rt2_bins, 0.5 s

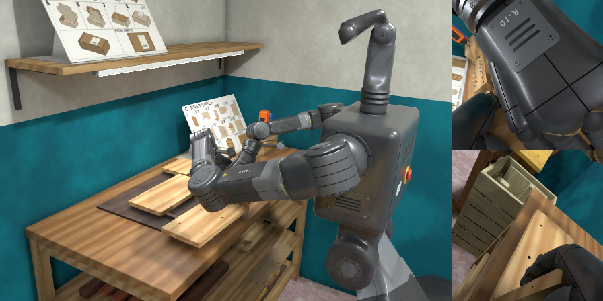R 409 -113 96, 3 0 -100, 0 100 0, 35, tips 16 21 125, 21 72 125, 4 71 125, -12 72 121, -28 74 109. L 499 -122 98, 1 -2 -100, -1 100 -2, 35, tips 15 -21 124, 21 -71 126, 4 -72 125, -13 -72 121, -28 -74 109. Base. Camera -202 961 689, 51 -79 -34, -84 -55 3

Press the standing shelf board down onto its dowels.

0 128 129 125 128 128 128 160 128 128 128 128 128 128 128 128 128 128 128 128 128 128 128 128 128 125 128 128 128 160 128 128 128 128 128 128 128 128 128 128 128 128 128 128 128 128 128 128
